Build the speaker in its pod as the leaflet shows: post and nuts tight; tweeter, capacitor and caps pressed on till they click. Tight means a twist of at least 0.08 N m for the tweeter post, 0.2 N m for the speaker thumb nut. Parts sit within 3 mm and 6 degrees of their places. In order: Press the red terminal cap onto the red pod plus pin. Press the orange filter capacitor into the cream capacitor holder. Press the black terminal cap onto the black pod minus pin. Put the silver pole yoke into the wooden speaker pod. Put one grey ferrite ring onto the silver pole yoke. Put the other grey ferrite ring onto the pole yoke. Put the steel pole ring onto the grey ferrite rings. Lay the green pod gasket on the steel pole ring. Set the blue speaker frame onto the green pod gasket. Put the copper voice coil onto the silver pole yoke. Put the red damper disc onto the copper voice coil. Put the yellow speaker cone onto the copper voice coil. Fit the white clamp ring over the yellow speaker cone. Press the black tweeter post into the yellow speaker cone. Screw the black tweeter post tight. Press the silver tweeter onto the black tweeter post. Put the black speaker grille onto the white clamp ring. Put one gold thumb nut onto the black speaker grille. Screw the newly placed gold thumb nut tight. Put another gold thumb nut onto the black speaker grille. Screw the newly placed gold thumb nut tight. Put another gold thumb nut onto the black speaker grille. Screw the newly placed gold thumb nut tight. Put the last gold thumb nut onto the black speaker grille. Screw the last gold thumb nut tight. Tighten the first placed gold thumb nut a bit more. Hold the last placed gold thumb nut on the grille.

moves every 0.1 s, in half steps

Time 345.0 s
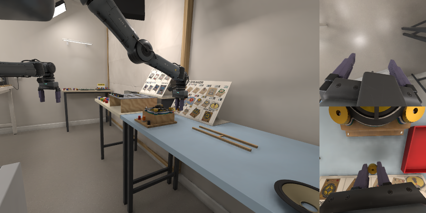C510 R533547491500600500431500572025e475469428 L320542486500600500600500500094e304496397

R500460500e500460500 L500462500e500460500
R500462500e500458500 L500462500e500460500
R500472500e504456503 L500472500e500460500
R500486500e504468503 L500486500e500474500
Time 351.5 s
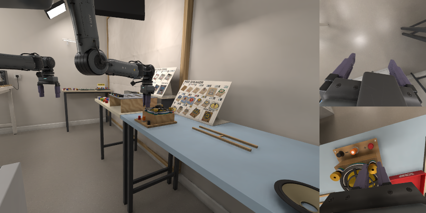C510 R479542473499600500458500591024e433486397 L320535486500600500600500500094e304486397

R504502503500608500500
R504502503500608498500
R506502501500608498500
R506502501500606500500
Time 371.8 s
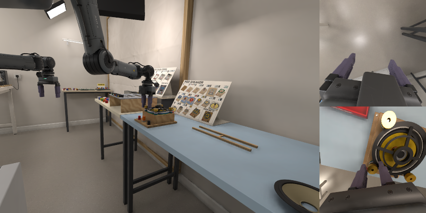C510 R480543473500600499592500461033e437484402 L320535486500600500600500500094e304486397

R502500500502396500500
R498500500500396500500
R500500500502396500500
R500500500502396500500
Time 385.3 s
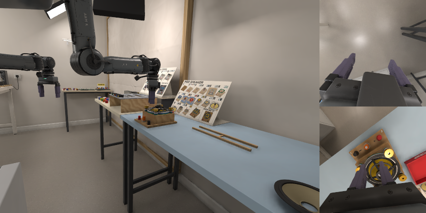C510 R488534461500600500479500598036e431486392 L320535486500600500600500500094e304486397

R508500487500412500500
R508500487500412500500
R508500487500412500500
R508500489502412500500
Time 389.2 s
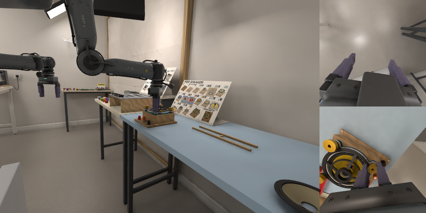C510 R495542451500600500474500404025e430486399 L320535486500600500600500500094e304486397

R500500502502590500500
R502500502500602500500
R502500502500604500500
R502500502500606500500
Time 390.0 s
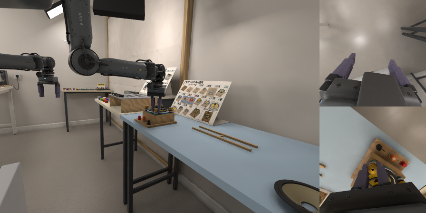C510 R495543451500600500404500530025e427486392 L320535486500600500600500500094e304486397

R502500500500604500500
R502500500500604500500
R502500500500604500500
R502500502500604500500
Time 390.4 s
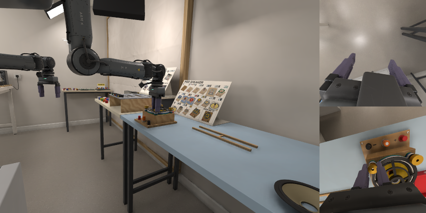C510 R495543451500600500456500590025e428486390 L320535486500600500600500500094e304486397

R502500502500604500500
R502500500500604500500
R502500500500598500500
R502500500500574500500
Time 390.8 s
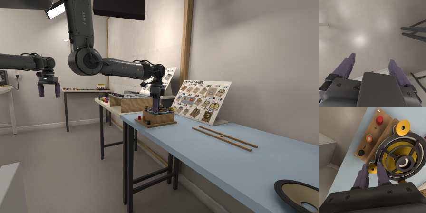C510 R495543451500600500528500596025e430486390 L320535486500600500600500500094e304486397

R502500500500550500500
R500500500500480500500
R498500502
hold
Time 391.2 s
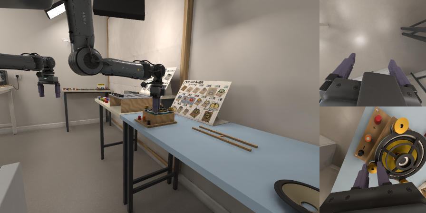C510 R495543451500600500525500597025e430486389 L320535486500600500600500500094e304486397

hold
hold
R500500500500546500500
R500500500500592500500
R500500500500606500500
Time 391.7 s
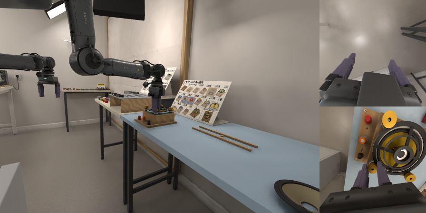C510 R495543451500600500557500582025e432486390 L320535486500600500600500500094e304486397

R500500502500606500500
R500500500502608500500
R502500500500610500500
R500500502500608500500
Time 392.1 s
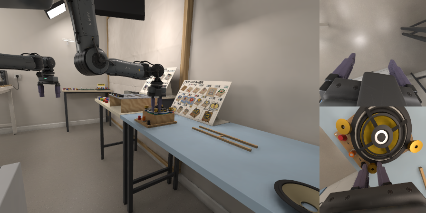C510 R495543451500600500599500515026e436486392 L320535486500600500600500500094e304486397

R502500500500608500500
R502500500500608500500e517498507
R502500500500606500500e508498501
R500500498500608502500e502498498
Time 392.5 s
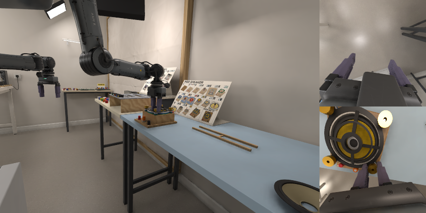C510 R495543451500600501578500437026e439485393 L320535486500600500600500500094e304486397

R500500500500602502500
R500500500500574500500e504498501
R502500500500542500510
R500500500500518500508
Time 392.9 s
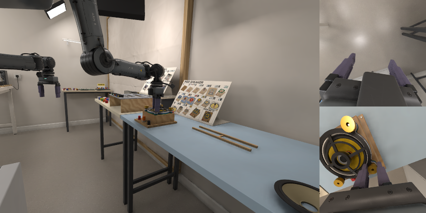C510 R495543451500600501532501405025e440485394 L320535486500600500600500500094e304486397

hold
hold
R500498500
R500488500
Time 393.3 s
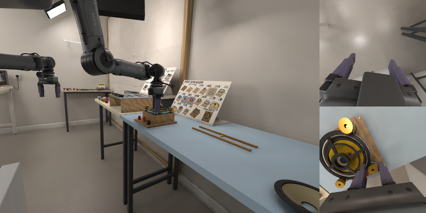C510 R495542451500600501530501405033e440485394 L320535486500600500600500500094e304486397

R500476500500498500503e520496475
R497468506500488500500
R489466516500472500500
R479476529500452500500
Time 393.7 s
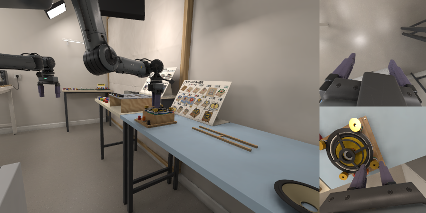C510 R494537452500600501537500407036e446484388 L320535486500600500600500500094e304486397

R471486538500436500500
R469492543500428500500
R468496545500422500500
R468498547500422500500
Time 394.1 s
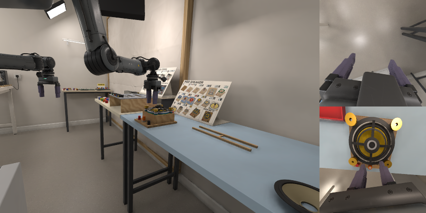C510 R487534462500600500582500443036e444484391 L320535486500600500600500500094e304486397

R468498545500424502500
R471500540500432502500
R476502533502444500500
R482506523502458500500
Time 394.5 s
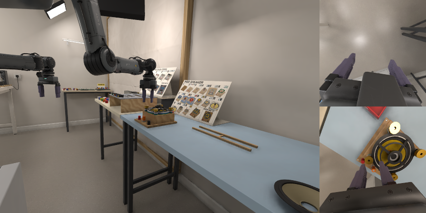C510 R481534471500600500600500492036e441485395 L320535486500600500600500500094e304486397

R487510516500472500500
R494512509500486500500
R500512502
R500508500
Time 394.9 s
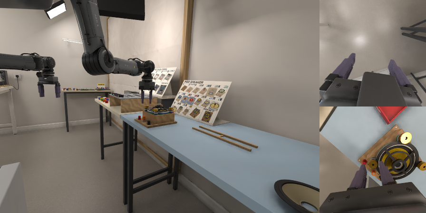C510 R479536473499600500600501505036e439485397 L320535486500600500600500500094e304486397

hold
R500500500
hold
hold
R500508500
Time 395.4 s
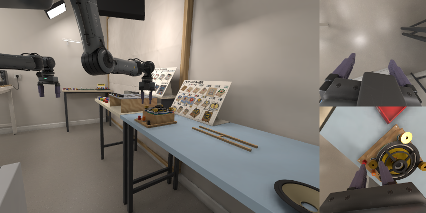C510 R479537473500600500600500505036e438485397 L320535486500600500600500500094e304486397

R502516500
R502520500
R500520500
R500518500
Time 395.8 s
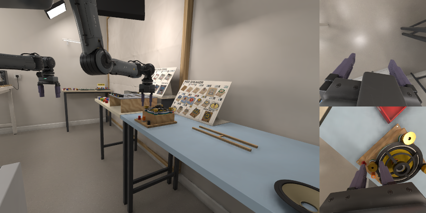C510 R480540473499600500600501505036e436485399 L320535486500600500600500500094e304486397

R500512500
hold
hold
R500500500500500498464
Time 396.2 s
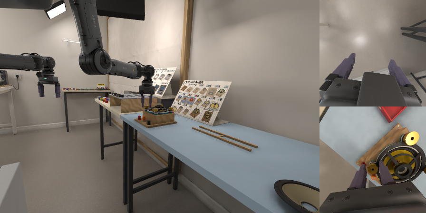C510 R479542473500600500600500505036e435485399 L320535486500600500600500500094e304486397

hold
hold
hold
hold
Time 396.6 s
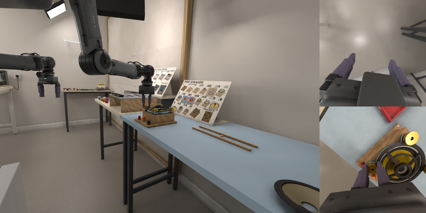C510 R479542473500600500600500505024e435485399 L320535486500600500600500500094e304486397

hold
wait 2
R500500500500534500500
R500500500500570502500
R500500500500582502500
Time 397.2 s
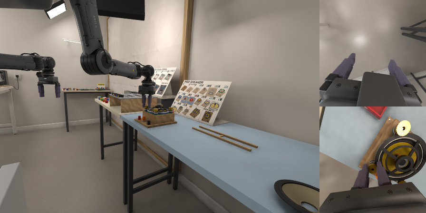C510 R479542473500600500596500472025e436485400 L320535486500600500600500500094e304486397

R500500500500582500500
R500500500500584500500
R500500500500578500500
R500500500498556500500
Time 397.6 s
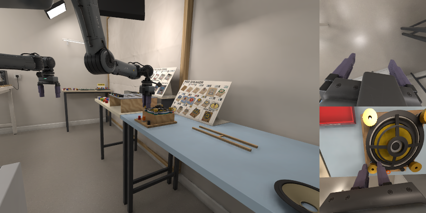C510 R479542473500600501564500423025e438484404 L320535486500600500600500500094e304486397

R500500500498536500500
R500500500500520500500
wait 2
R500500500500500500510
R500500500500500500508
hold
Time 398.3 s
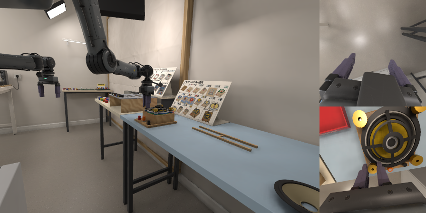C510 R479542473500600500554500416025e439484405 L320535486500600500600500500094e304486397

hold
hold
hold
R500492500
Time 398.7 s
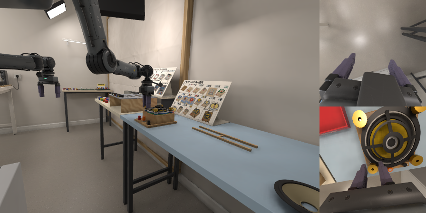C510 R480542473500600500554500416033e439484405 L320535486500600500600500500094e304486397

R500478500
R502464500500498500537e543496475
R502448500500496500500e554492468
R500448500500484502500e551490474
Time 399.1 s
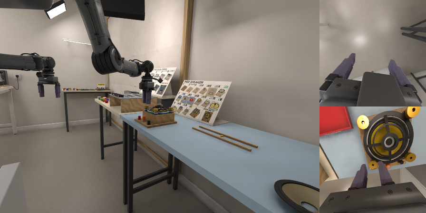C510 R479535473501600500556500417033e448483400 L320535486500600500600500500094e304486397

R500462498500468502500
R500476500500448500500
R498482500500430500500
R500486500500420500500
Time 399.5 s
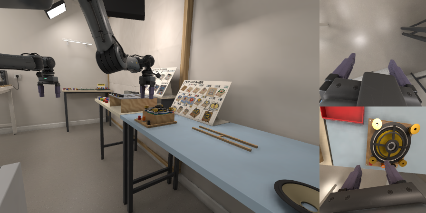C510 R479528473500600500583500444070e452482397 L320535486500600500600500500094e304486397

R502488500500416500500
R500488500500414500500
R498486500500414500500
R500486500500414500500
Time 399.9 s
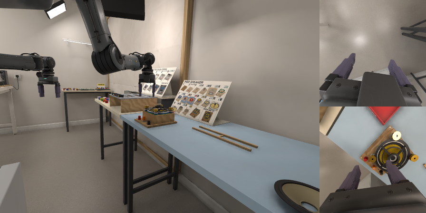C510 R479525473500600500600500499070e449483395 L320535486500600500600500500094e304486397

R500486500500414500500
R500486500500416500500
R500486500500416500500
R500488500500416502500
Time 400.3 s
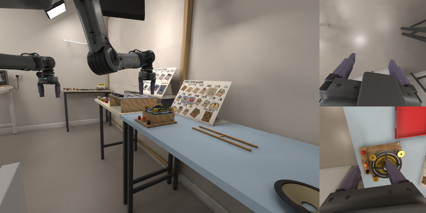C510 R479522473500600500574500567070e445484394 L320535486500600500600500500094e304486397

R500488500500418502500
R500488502500426500500
R500490500500440500500
R500492500500456500500
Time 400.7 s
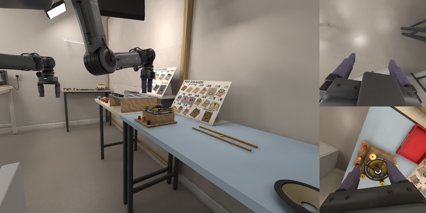C510 R480519473500600500531500595070e442485395 L320535486500600500600500500094e304486397

R500496500500472500500
R500498500500486500500
hold
hold
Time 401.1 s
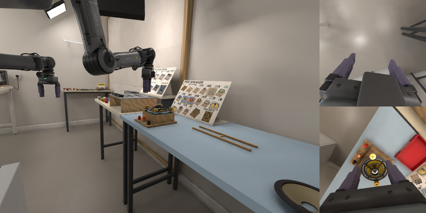C510 R479519473500600500512500599070e441485395 L320535486500600500600500500094e304486397

R500500500500500500500
hold
hold
hold
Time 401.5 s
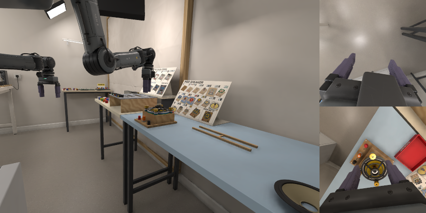C510 R479519473500600500512500599070e441485395 L320535486500600500600500500094e304486397

hold
hold
hold
hold
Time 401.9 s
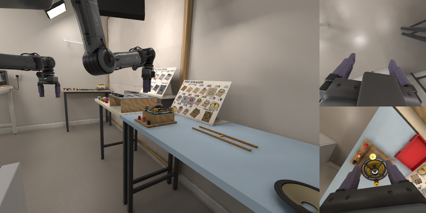C510 R479519473500600500512500599070e441485395 L320535486500600500600500500094e304486397

done
